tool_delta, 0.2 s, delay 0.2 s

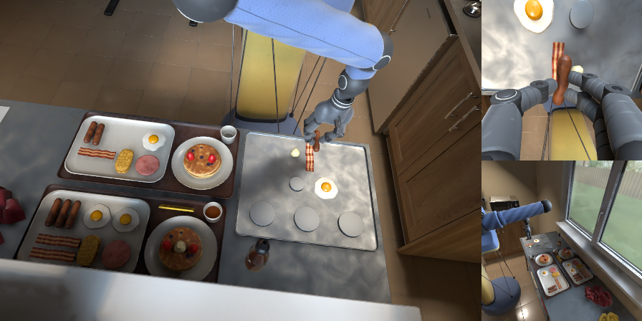R 314 811 575, -6 100 1, -99 -7 10, 11, tips 0 -18 176, 15 17 178, -15 14 178. Base. Camera 938, 6 86 51, 100 -7 0

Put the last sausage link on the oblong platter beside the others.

R503603506493499500498t500501500i500498500m500499500 B500500500
